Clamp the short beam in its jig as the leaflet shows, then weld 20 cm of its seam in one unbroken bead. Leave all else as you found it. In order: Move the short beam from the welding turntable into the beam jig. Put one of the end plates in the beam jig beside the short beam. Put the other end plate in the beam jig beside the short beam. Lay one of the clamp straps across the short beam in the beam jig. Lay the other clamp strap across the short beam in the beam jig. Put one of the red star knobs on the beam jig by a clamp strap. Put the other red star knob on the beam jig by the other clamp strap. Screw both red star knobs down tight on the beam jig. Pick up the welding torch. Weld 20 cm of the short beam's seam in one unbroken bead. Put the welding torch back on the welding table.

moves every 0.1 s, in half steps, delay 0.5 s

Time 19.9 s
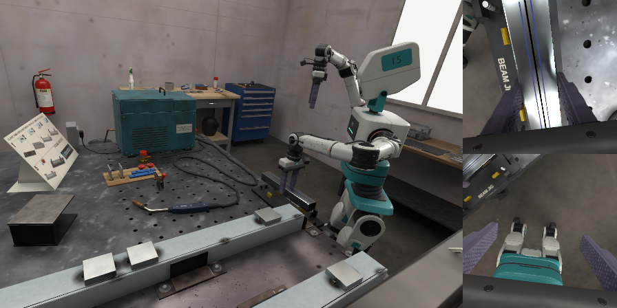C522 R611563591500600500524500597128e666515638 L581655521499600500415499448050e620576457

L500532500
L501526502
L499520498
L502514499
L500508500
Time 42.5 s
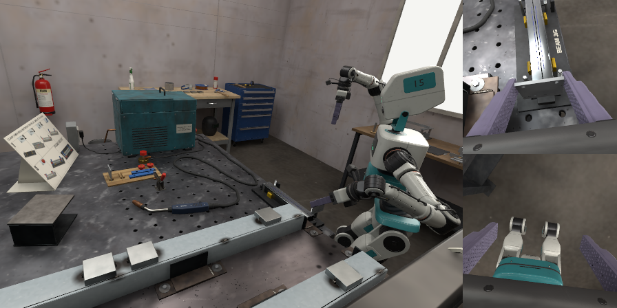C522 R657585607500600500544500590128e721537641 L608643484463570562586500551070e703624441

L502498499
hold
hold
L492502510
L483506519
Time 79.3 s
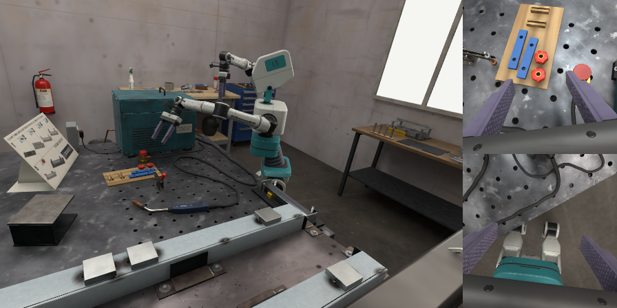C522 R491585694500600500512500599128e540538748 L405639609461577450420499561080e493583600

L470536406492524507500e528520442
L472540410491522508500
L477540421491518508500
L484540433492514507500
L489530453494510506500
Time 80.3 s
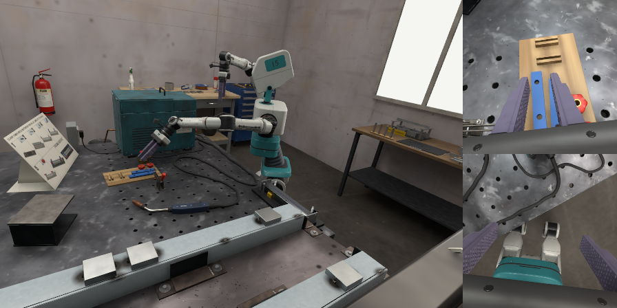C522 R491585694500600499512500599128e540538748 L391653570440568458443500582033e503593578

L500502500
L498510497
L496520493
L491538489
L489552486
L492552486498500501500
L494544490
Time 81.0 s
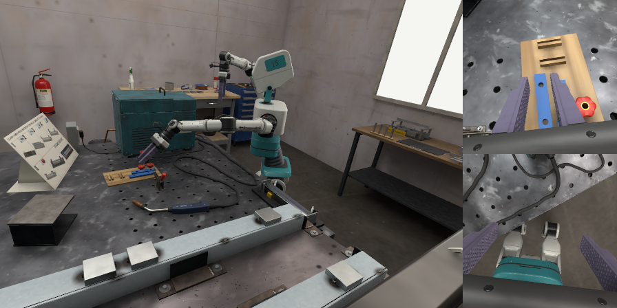C522 R491585694500600500512500599128e540538748 L391656567438567459445500583033e503596576

L497530495
L499516498
hold
L501502502
hold
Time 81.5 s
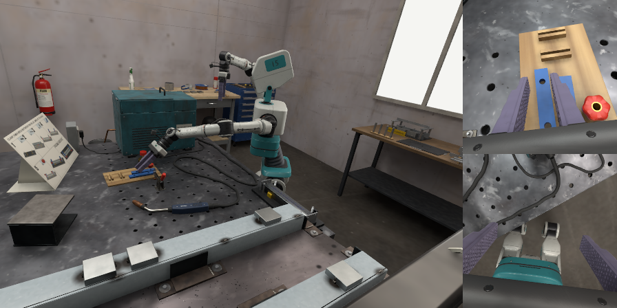C522 R491585694500600500512500599128e540538748 L388667564438567459444500583033e501601578

hold
L499502498
L499506498
L500510500
L500512500
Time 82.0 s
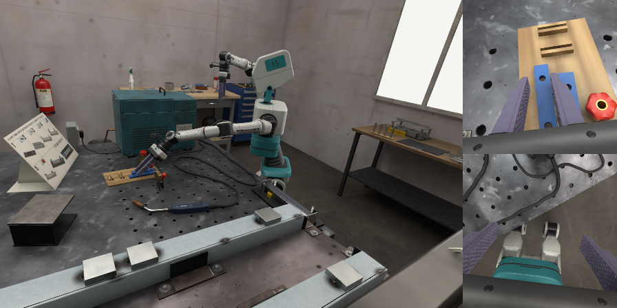C522 R491585694500600500512500599128e540538748 L388670564438567459445500583033e501603579

L502514499
L500510500e498500504
L500504500e494496506
hold
hold
hold
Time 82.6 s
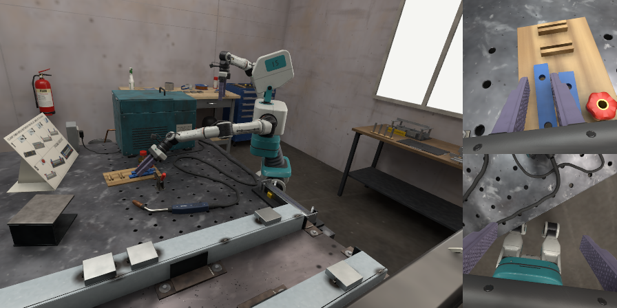C522 R491585694500600500512500599128e540538748 L388672564438567459445500583033e501604579

L502500499500500500477
hold
hold
hold
hold
hold
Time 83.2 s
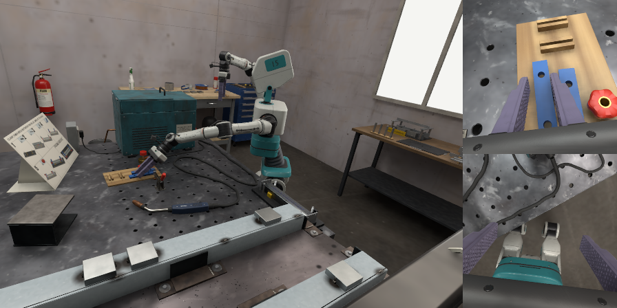C522 R491585694500600500512500599128e540538748 L388673564438567459444500583033e500604580

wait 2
L500494500
L500486500
L499468503
L504454507502502499500
L515444521501510497500
L529442537501520495500
L545448561503532494500
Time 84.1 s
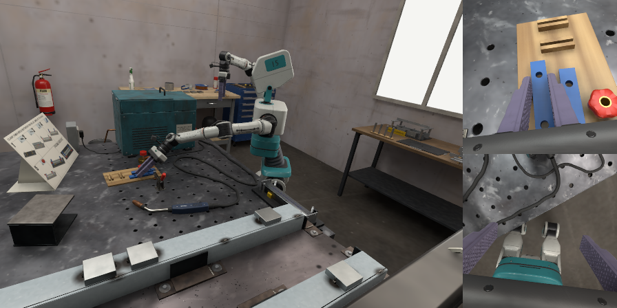C522 R491585694500600500512500599128e540538748 L388672564438567458444500583025e500603579

L561458585505542492500
L573466601503548494500e567480444
L579472607502552496500e566490450
L580480608503552501500e566502454
L578484605502552503500
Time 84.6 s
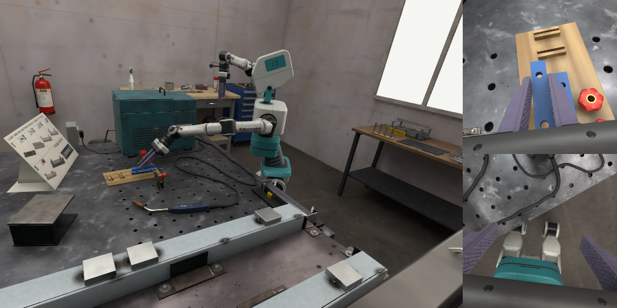C522 R491585694500600500512500599128e540538748 L393660570436569466454501589025e508596570

L571490593501546506500
L561492580501540506500
L544496560501530506500
L528496539500518504500
L514498520501508502500
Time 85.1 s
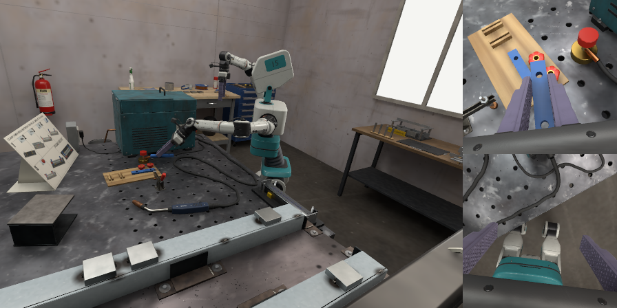C522 R491585694500600499512501599128e540538748 L411652594430571495493500600025e523594559

hold
hold
hold
B498500503
B495500510
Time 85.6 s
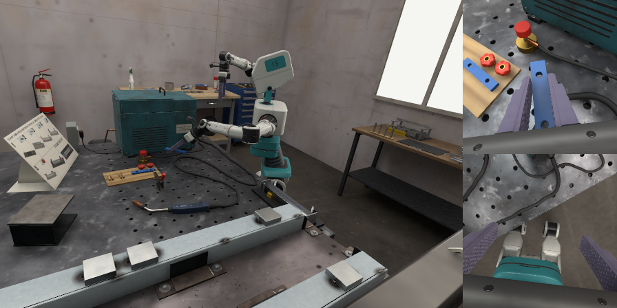C522 R491585694500600500512500599128e540538747 L426650613428567519525500597025e533598553

B489500521
L502498496 B483499532
B478499543
R503498498 B474499552
L502498499 B470499559
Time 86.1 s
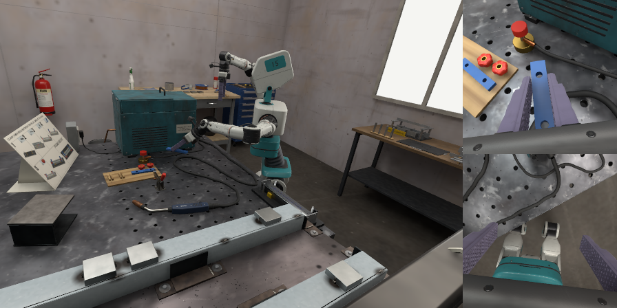C522 R492585693500600499511500599128e540538747 L428651611428567518524500597025e535598552

B466498566
B463497571
L503496501 B462497575
R500500500 B461497577
B460497578
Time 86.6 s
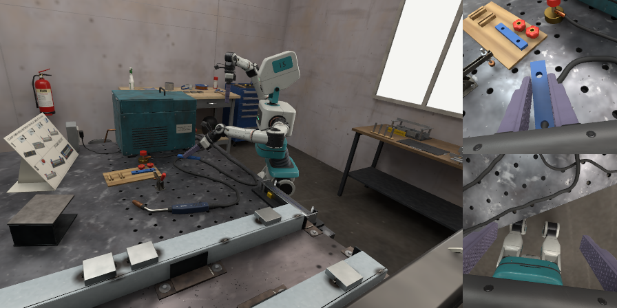C522 R504585676501600500494500600128e542538738 L455651584426567505507500600025e572598545

B461497577
L501498502 B463498574
B465498569
B468498563
B471498556
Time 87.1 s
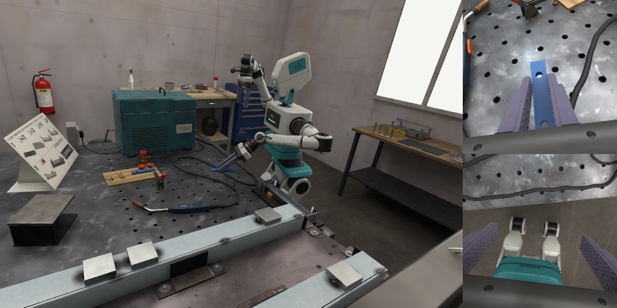C522 R530585654501600500465500594128e549538724 L510651553427567484479500598025e633598548

B476499547
L497500502 B481499538
L496500500 B486500528
R497500502 B492500517
R497500502 L496498500
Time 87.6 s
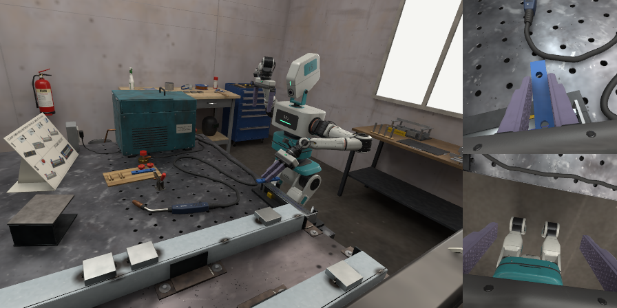C522 R556585642500600500444500583128e557538715 L560650539433567468456500590025e676598562

L496500500
hold
hold
hold
hold
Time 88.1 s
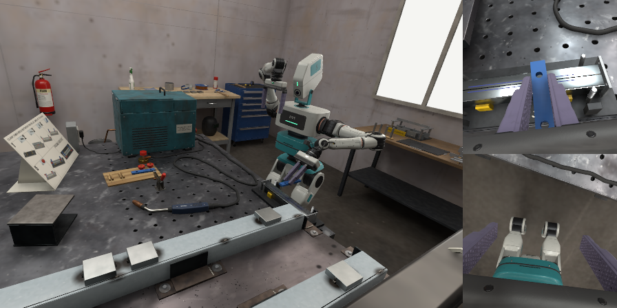C522 R569585639500600500435500576128e562538711 L584650537437567460447500584025e700598574

L498498501
L491500505
L481500511
L467502519500502500500
L452502526
L449504528
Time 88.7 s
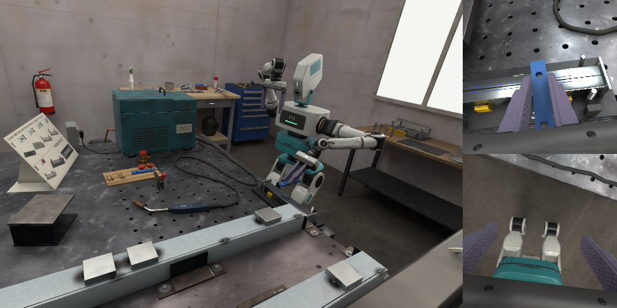C522 R568585639501600500436500576128e562538711 L583651537437567460447500585025e699598574

L447504529500502500500
L447502529
L449502528
L462510522
L474514515498502501500
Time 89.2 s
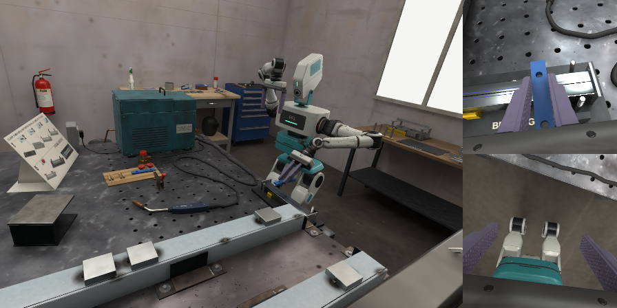C522 R568585639500600500436500576128e562538711 L574651542437567461447500585025e690595571

L488516507
L497516502
L501518502
L501516502
L500516500e496496500
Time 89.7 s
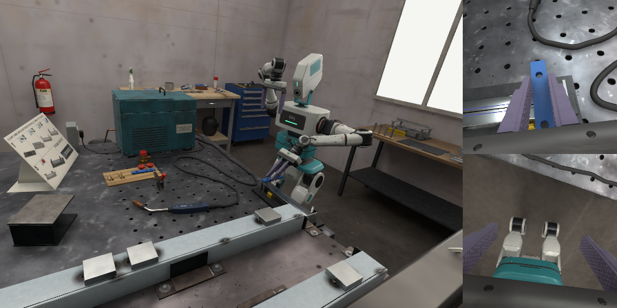C522 R568585639500600500436500576128e562538711 L562653548437567461448500585025e679594569

L500518500e493500500
L500514500
L501510502
L501504502
hold
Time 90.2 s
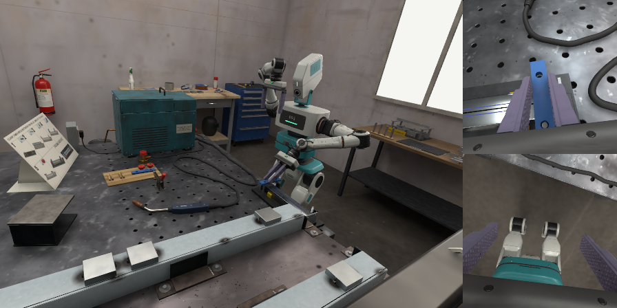C522 R568585639500600500436500576128e562538711 L561658549436566462449500586025e677595568

hold
L500500500502500499510
L500500500500500500506
hold
hold
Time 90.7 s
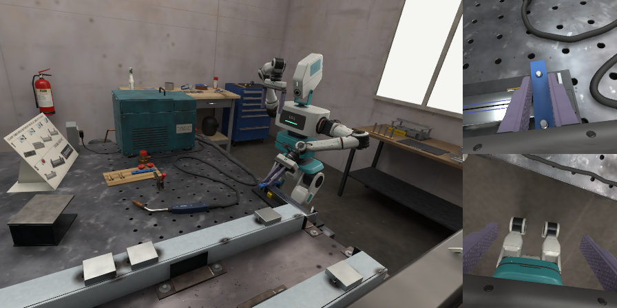C522 R568585639500600500436500576128e562538711 L561662549436566462449500586025e676597568

L502498499
L500490500
L501476497502498499500
L505458492
L510444478503494498500
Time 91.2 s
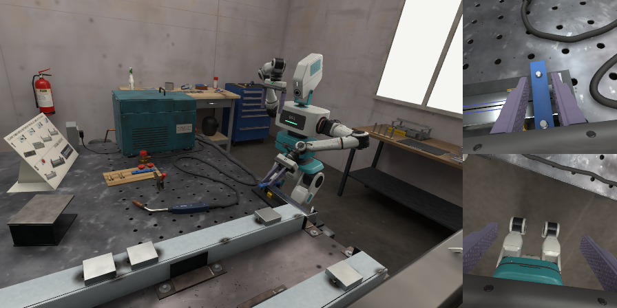C522 R568585639501600500436500576128e562538711 L561662549436566462449500586031e676597568

L519434461505488497500
L530434441508480493500
L539440421512474493500
L545448411512472493500
L550460408511470491500e496478505
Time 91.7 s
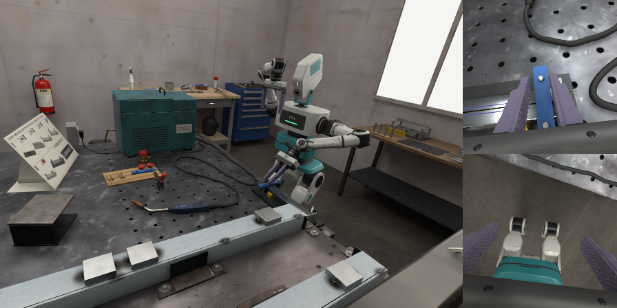C522 R568585639501600500436500576128e562538711 L561656548436567461448500585031e677594569

L550470412509470492500e490480503
L547480421508472493500e489490502
L538490438506478494500e487492501
L527496459502484496500
L515498477
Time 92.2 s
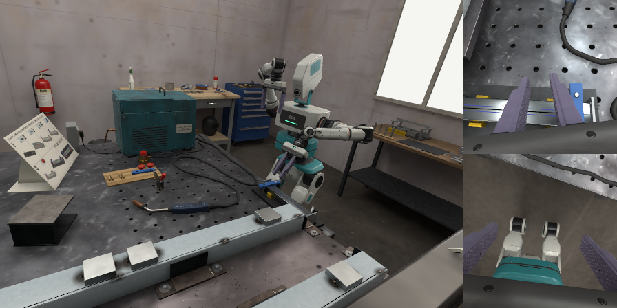C522 R568585639500600500436500576128e562538711 L571638528450574456430496572031e679587570

hold
L501500497500498500500
L500500500
hold
B501500497
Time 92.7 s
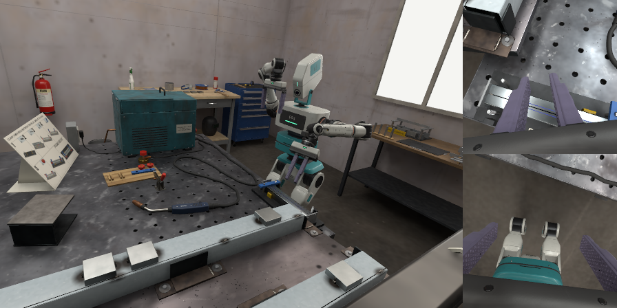C522 R568585639500600500436500576128e562538711 L581634511463579452417495556031e677585570

B504500491
B509500481
L496502500 B514500470
B518499460
R497500502 L497500502 B522499451
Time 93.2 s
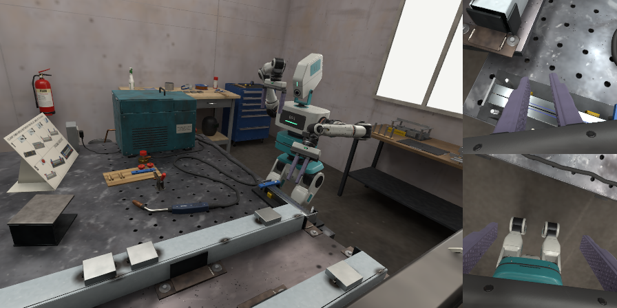C522 R568585639501600500436500576128e562538711 L581634511463579451417495555031e676585570

B525499444
B528498437
L497502499 B531498431
L497500502500502500500 B533498427
L498500501 B534498424
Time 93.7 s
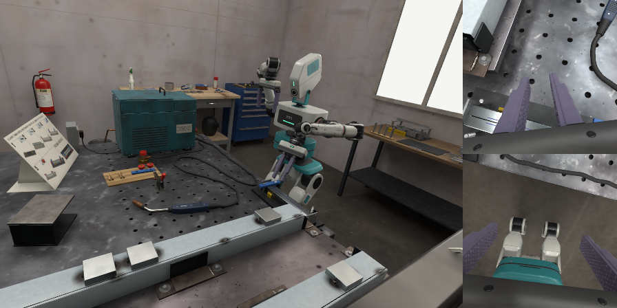C522 R557585643500600500444500583128e557538717 L556635514458579456423495564031e653585562

B535497422
B535497421
B535497422
B533498424
B532498428
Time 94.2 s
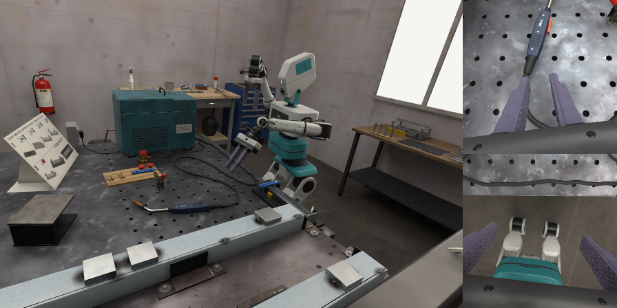C522 R531585657500600500467501594128e550538728 L497635533448579468443495582031e601585554

B530498433
B527498439
B523499446
B520499455
B516500464
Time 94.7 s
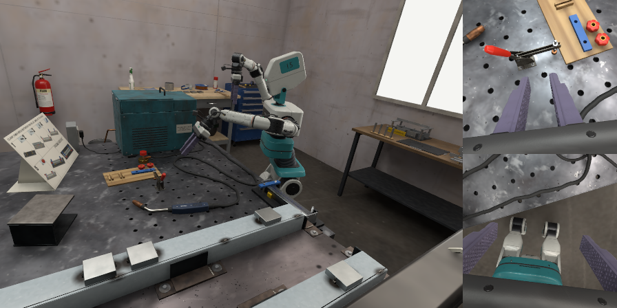C522 R509585678500600499494501600128e547538740 L443635568442579483467495594031e555585559

L501500497 B512500474
R501500497 B508500483
L504498495500498500500
hold
hold
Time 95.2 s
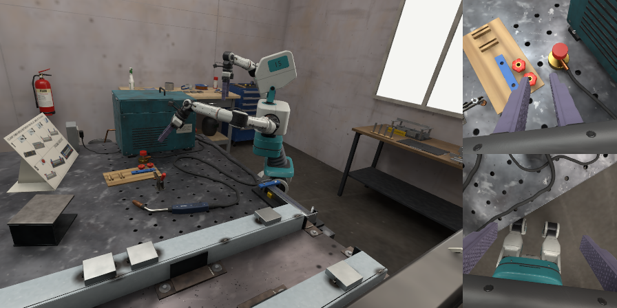C522 R495585701500600499517501598128e547538753 L405635609439579497490495599031e510585575

hold
hold
L496502489500496500503
L490504471501492497500
L483510447500486496500
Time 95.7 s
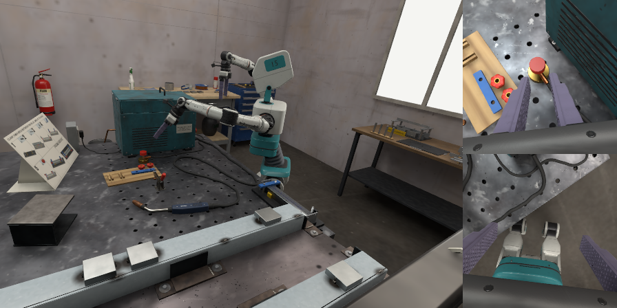C522 R493585705500600499521501598128e547538754 L400635617439580499493496600031e505585578

L476516428499478494500
L472526410499472494500
L472534398499470494500e481508518
L473544395499468494500
L476550400499468494500
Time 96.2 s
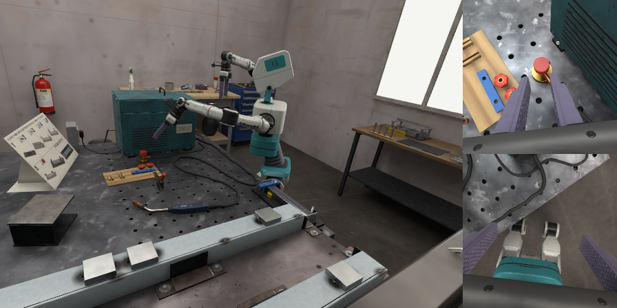C522 R494585705500600500521500598128e547538754 L399635613440580498490495599031e505585578

L479552413497474495500
L483548429498478497500
L488536449497484499500
L493522469498490501500
L497510488
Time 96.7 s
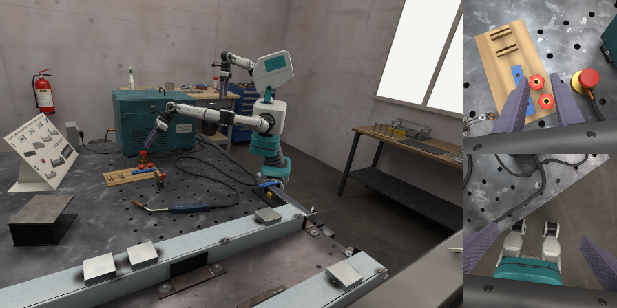C522 R494585705500600500521500598128e547538754 L391644586449584481462498592034e498590584

hold
hold
L496508500
L492520502
L485538506500502500500
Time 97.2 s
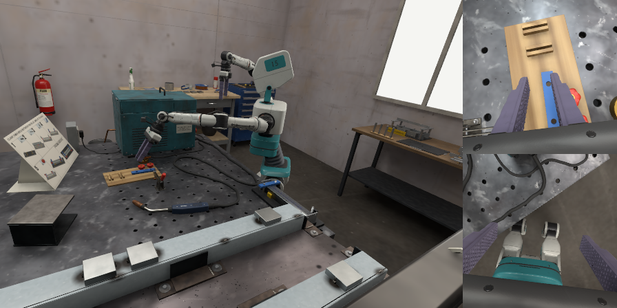C522 R493585705500600500521500598128e547538754 L388654571455585473448500585034e493595590

L482550508
L484552505
L489546504500502500500
L493538504
L496528500
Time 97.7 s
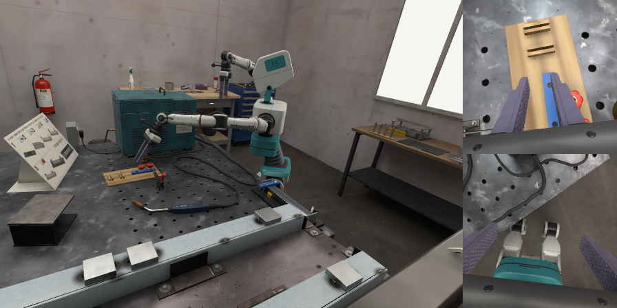C522 R494585705500600500521500598128e547538754 L387656571455585473448500585034e493597591

L498522501
L500518500
L500512500
L500508500
L500504500
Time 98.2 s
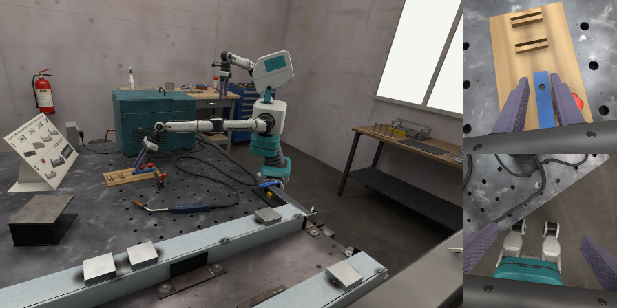C522 R494585705500600500521500598128e547538754 L383670573454585474449500586034e488606598

hold
hold
L500500500500500500476
hold
hold
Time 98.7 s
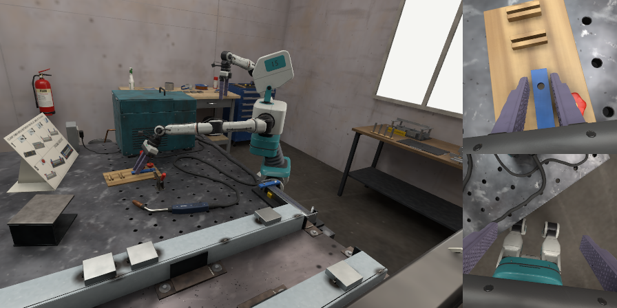C522 R494585705500600500521500598128e547538754 L383673573454585474449500586034e488607598

hold
hold
hold
hold
hold
L502500499
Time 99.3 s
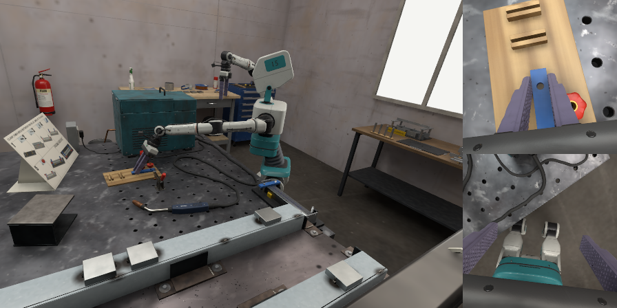C522 R493585705500600500521500598128e547538754 L383674573454585474449500586025e488607598

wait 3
L502494499
L502488499
L500476500
L499464503
L499454503e499470503
L500454500
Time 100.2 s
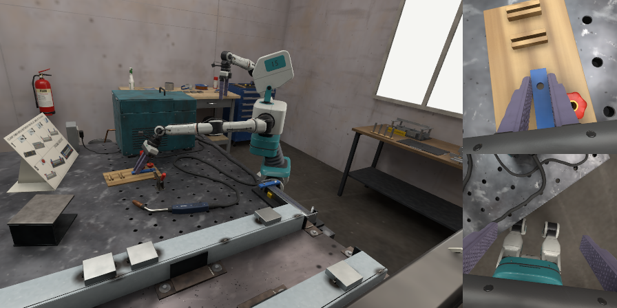C522 R493585705500600500521500598128e547538754 L383674573454585474449500586025e488607598

L500464500
L500476500
L501486502
L501494502
hold
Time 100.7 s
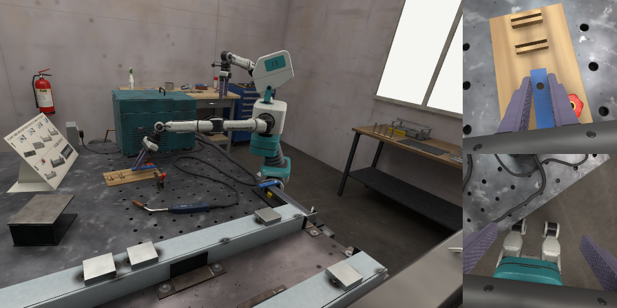C522 R493585705500600500521500598128e547538754 L383665573454585473449500586025e489601597

hold
L509496511499504498500
L517492525501510497500
L533486543501520495500
L549482564502532492500
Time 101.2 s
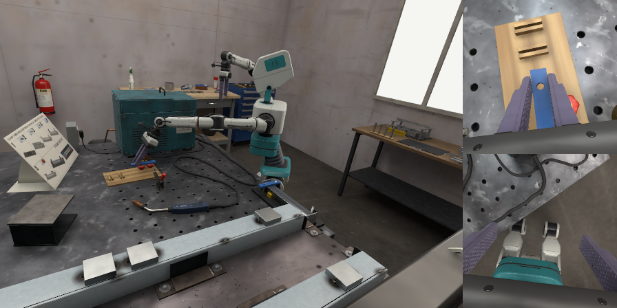C522 R493585705500600500521500598128e547538754 L383661573454585473449500586025e489600597

L563478583504540491500
L574478594505544492500e554476438
L576480597503546494500
L577482596503548494500
L578484593503548494500
